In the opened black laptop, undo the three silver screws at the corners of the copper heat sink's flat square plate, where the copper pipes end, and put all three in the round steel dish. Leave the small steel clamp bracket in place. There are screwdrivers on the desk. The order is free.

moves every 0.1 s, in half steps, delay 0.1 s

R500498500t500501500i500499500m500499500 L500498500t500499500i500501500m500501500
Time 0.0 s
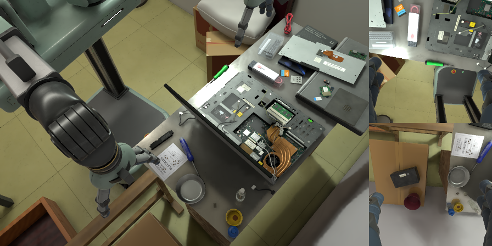C561 R458641290500600500562500579126t500425646i512574647m488574647e441585307 L536644404500600500438500421126t500575645i512426647m488426647e513588414

Rt500512500i500488500m500488500 L498500499500502500500t500488500i500512500m500512500
L497502501500504500500i500512500m500512500
Rt500510499i500490499m500490499 L495506503500510500500t500489500i500511500m500511500
Rt500507499i500490499m500490499 L492512504500518500500t500493500i500511500m500511500
Rt500506500i500489500m500489500 L489520507500526500500t500494500i500511500m500511500
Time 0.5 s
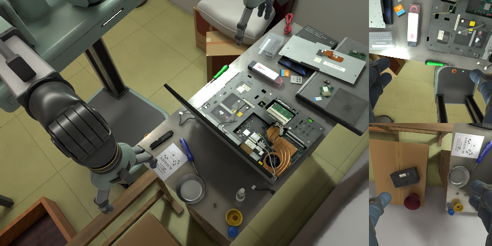C561 R458641290500600500562500579105t500438646i512560647m488560647e441585307 L536645404500600500436500423105t500562646i512439647m488439647e513589414

Rt500506500i500488500m500488500 L487526508500532500500t500495500i500511500m500511500
Rt500506500i500488500m500488500 L484530510500536500500t500494500i500511500m500511500
Rt500507500i500488500m500488500 L484532510500538500500t500493500i500511500m500511500
Rt500508500i500488500m500488500 L482532509500538500500t500492500i500511500m500511500
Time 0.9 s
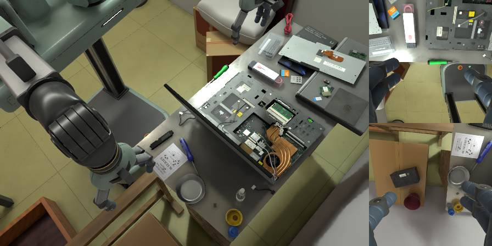C561 R458641290500600500562500579083t500446646i512546647m488546647e441585307 L533650406500600500423500436084t500555646i512453647m488453647e510593415

Rt500509500i500488500m500488500 L482532509500538500500t500491500i500512500m500512500
Rt500509500i500488500m500488500 L482532509500538500500t500491500i500512500m500512500
Rt500509500i500488500m500488500 L484532510500538500500t500491500i500512500m500512500
Rt500509500i500488500m500488500 L484530510500538500500t500492500i500512500m500512500
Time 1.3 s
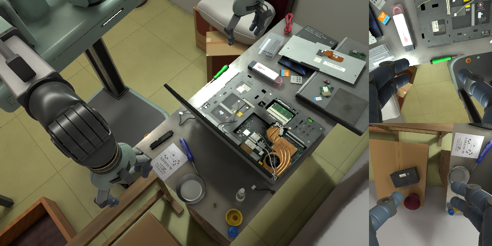C561 R458641290500600500562500579059t500456646i512532647m488532647e441585307 L531655407500600500411500455060t500544646i512467647m488467647e508598417

Rt500511500i500495500m500495500 L484532510500538500500t500489499i500511499m500511499
Rt500512500i500495500m500495500 L484532510500540500500t500488499i500506499m500506499
Rt500512500i500497500m500497500 L482532509500540500500t500488500i500504500m500504500
Rt500503500i500499500m500499500 L482532509500538500500t500488500
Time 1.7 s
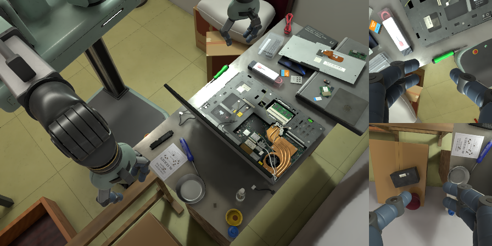C561 R458641290500600500562500579038t500469646i512523647m488523647e441585307 L528661409500600500403500475036t500532645i512478646m488478646e505602418

Rt500509498i500491498m500491498 L482532509500538500500t500496499i500505499m500505499
Rt500505500i500499500m500499500 L484530510500538500500t500486495i500513496m500513496
Rt500511497i500493498m500493498 L484530510500540500500t500495499i500504499m500504499
Rt500500501i500502501m500502501 L484532510500538500500t500488497i500506498m500506498
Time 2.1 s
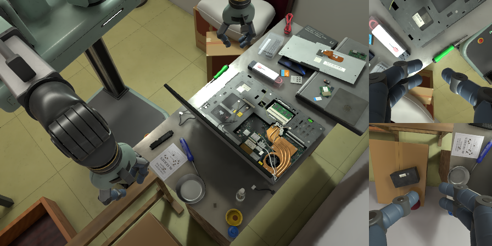C561 R458641290500600500562500579024t500477645i512519646m488519646e441585307 L525666410500600500400500497016t500519643i512486645m488486645e502607420

Rt500499501i500503501m500503501 L484532510500538500500t500504502i500493502m500493502
L484532510500538500500t500505502
L485532508500540500500
L483530507500540500500
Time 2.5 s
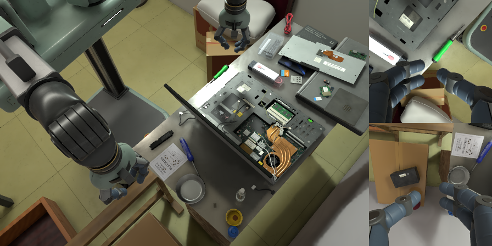C561 R458641290500600500562500579026t500478646i512521647m488521647e441585307 L523672412500600500402500520021t500520645i512482646m488482646e499611421

L482532509500538500500
L482532509500538500500
L484532510500538500500
L484532510500538500500
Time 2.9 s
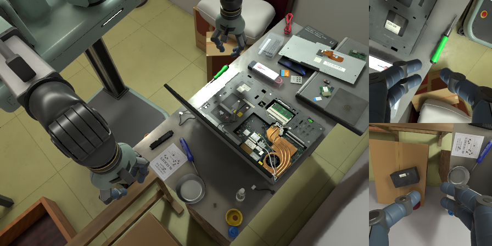C561 R458641290500600500562500579026t500478646i512521647m488521647e441585307 L520677413500600500409500541024t500521645i512480646m488480646e497616422

L484532510500538500500
L485536508500536500500
L485542508500534500500
L488548505500526500500
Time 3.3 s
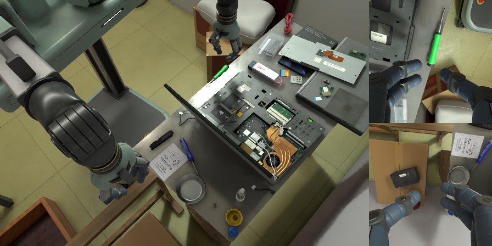C561 R458641290500600500562500579026t500478646i512521647m488521647e441585307 L518683415500600500420500559024t500521645i512480646m488480646e494621424

L492554504500520500500
L495550503
L497540501
L497524501
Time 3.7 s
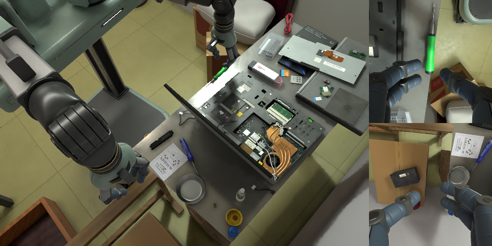C561 R458641290500600500562500579026t500478646i512521647m488521647e441585307 L516692415500600500427500568024t500521645i512480646m488480646e493627424

hold
L500502500
hold
hold
hold
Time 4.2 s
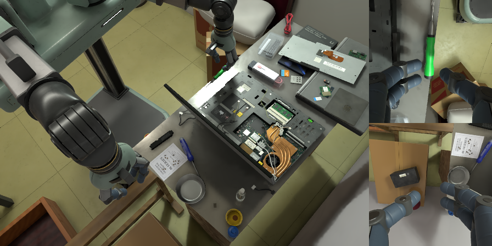C561 R458641290500600500562500579026t500478646i512521647m488521647e441585307 L516694415500600500427500568024t500521645i512480646m488480646e493629424

hold
L500496500
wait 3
L500506500
L500516500
L500534500
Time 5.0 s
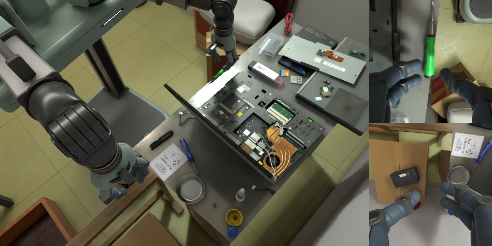C561 R458641290500600500562500579026t500478646i512521647m488521647e441585307 L516695415500600500427500568024t500521645i512480646m488480646e494629424

L500546500
L500548500
L500542500
L500530500
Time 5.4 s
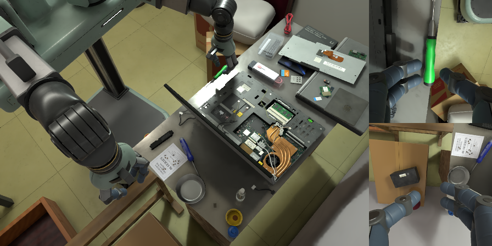C561 R458641290500600500562500579026t500478646i512521647m488521647e441585307 L516702415500600500427500568024t500521645i512480646m488480646e494635424

L500520500
hold
hold
R500498500
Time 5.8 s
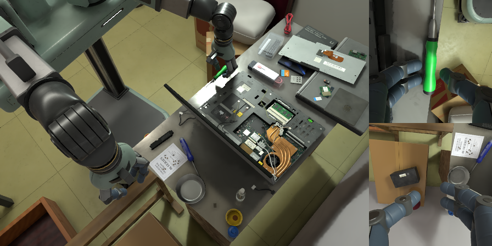C561 R458641290500600500562500579026t500478646i512521647m488521647e441585307 L516705415500600500427500568023t500521645i512481646m488481646e494637424

Li500499501m500499501
hold
Li500498501m500498501
R500498500 Lt500496501i500504501m500504501
Lt500496500
L497500501t500495500i500505500m500505500
L497502501t500495500i500506500m500506500
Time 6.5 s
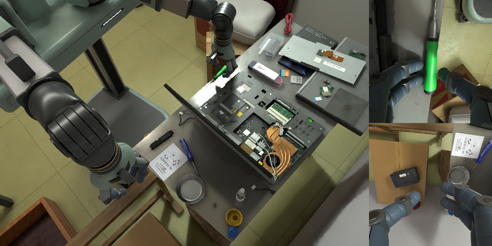C561 R458641290500600500562500579026t500478646i512521647m488521647e441585307 L516705415500600500427500568017t500518645i512483647m488483647e494637424

Lt500495500i500506500m500506500
Lt500495500i500505500m500505500
Lt500499499i500501499m500501499
Lt500493497i500505498m500505498
Lt500487494i500510496m500510496
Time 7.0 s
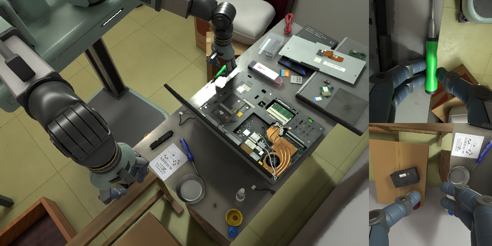C561 R458641290500600500562500579026t500478646i512521647m488521647e441585307 L516705415500600500427500568011t500515646i512487647m488486647e494637424

Lt500484493i500512495m500513495
L500498500500500500500i500512495
Li500512495
hold
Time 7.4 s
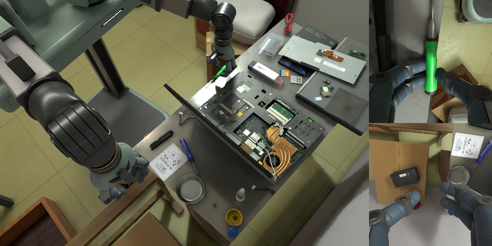C561 R458641290500600500562500579026t500478646i512521647m488521647e441585307 L516705415500600500427500568009t500513645i512487646m488487646e494637424

hold
Lt500487494i500510496m500511496
Lt500495498i500504499m500505499
Lt500501500i500499500m500499500
Lt500503500i500497500m500497500
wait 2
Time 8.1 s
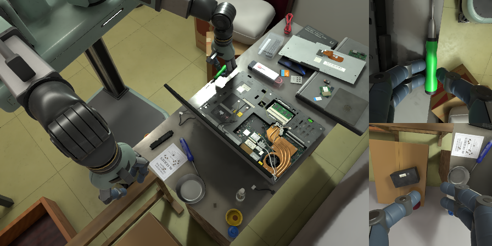C561 R458641290500600500562500579026t500478646i512521647m488521647e441585307 L516705415500600500427500568014t500516645i512485646m488484647e494637424

hold
L500502500t500501500
L499506502i500499500
L497508501
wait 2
Lt500497500i500502501m500502501
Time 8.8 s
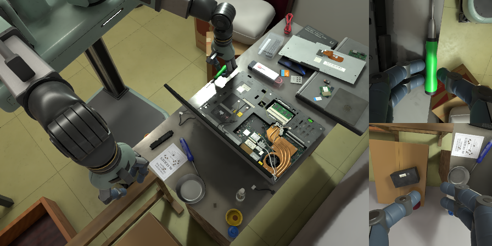C561 R458641290500600500562500579026t500478646i512521647m488521647e441585307 L516705415501600500427501568016t500517645i512484646m488484646e494637424

Lt500496501i500503501m500504501
Lt500496501
Lt500495500i500505500m500505500
Lt500497499i500501500m500502500
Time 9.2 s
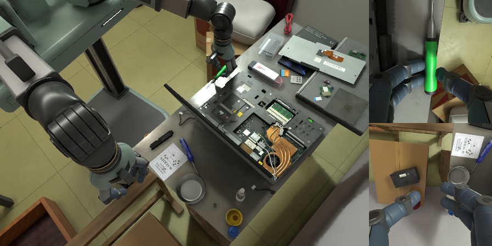C561 R458641290500600500562500579026t500478646i512521647m488521647e441585307 L517705415501600499427501568011t500514646i512486647m488485647e494637424

Lt500492496i500506498m500506498
Lt500486493i500510496m500511496
Lt500484492i500513495m500513495
Lm500513495
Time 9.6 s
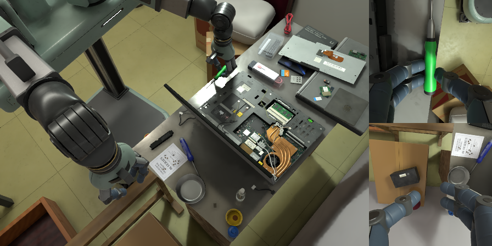C561 R458641290500600500562500579026t500478646i512521647m488521647e441585307 L516705415501600499427501568009t500512645i512486646m488486646e494637424

hold
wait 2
R506494508493500502500 L499500502
R513490519486500504500 L499492502
R529480541471498505500 L499474502
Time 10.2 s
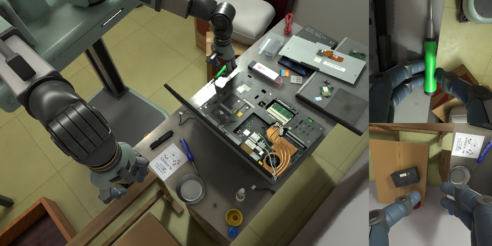C561 R459640291499600497562503579026t500478646i512521647m488521647e442585309 L516705415501600500427501568008t500512645i512486646m488486646e494637424

R541470562457496509500 L500454500
R554460580443492509500 L504432493500498500500
R561454591434488510500 L511418487500496500500
R564454594430482507500 L523404474500494500500
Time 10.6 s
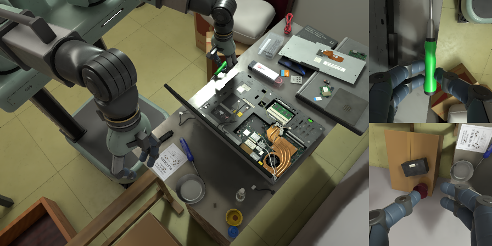C561 R467635302495595469558528576026t500478646i512521647m488521647e449583333 L517696414500600500426501567008t500512645i512486646m488486646e494630424

R566454595431478505500 L533394464500490500500
R564456594432472503500 L539388456500488500500
R565460592434468502500 L543384453500488500500
R563464592439464501500 L544384449500488500500
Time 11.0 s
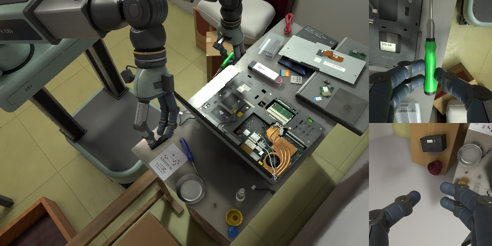C561 R478627316500576435546558567026t500478646i512521647m488521647e454587363 L523678408500600500422500563008t500512645i512486646m488486646e500616418

R563470590441460500500 L544384449500488500500
R562476589444456499500 L544384449500486500500
R562484589444452497500 L544384449500486500500
R561492591447450495500 L544384447500486500500
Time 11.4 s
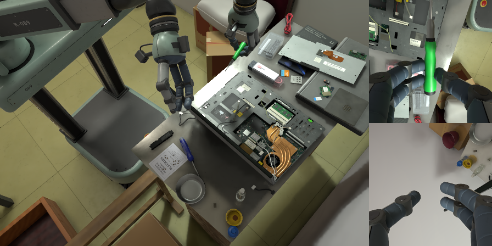C561 R489622331518550416532578553026t500478646i512521647m488521647e453596384 L530659400500600500418500557008t500512645i512486646m488486646e508600410

R561502591449446496500 L541386446500488500500
R561512591452444499500 L530392440500490500500
R559522591454440500500 L515402435500492500500
R559530591456440499500 L494418429500494500500
